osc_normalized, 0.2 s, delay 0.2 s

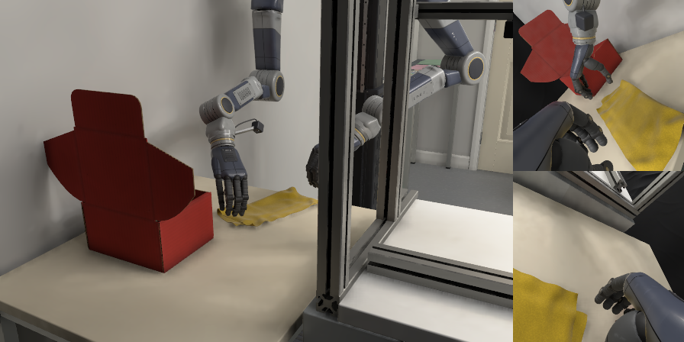R 499 -82 51, 8 -6 -100, 61 79 0, 62, tips 15 9 124, 21 86 125, 4 86 125, -12 86 122, -27 86 110. L 318 61 72, 24 -16 -96, -79 54 -29, 18, tips 15 -30 124, 21 -63 125, 4 -63 125, -13 -64 122, -28 -66 109. Base. Camera 1452 559 549, -81 -49 -34, -51 86 -3

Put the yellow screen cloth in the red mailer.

[-0.054, 0.008, 0.035, 0.025, 0.014, -0.160, -0.18, 0.001, 0.010, 0.000, 0.000, 0.000, 0.000, 0.000, -0.007, 0.000, 0.000, -0.011, 0.000, 0.003, -0.007, -0.003, 0.015, 0.119, 0.076, 0.032, 0.051, -0.046, 0.42, -0.001, 0.011, -0.001, 0.000, -0.013, 0.000, 0.000, -0.013, 0.000, 0.000, -0.009, 0.000, 0.000, -0.012, 0.000, 0.000, 0.000, 0.000]
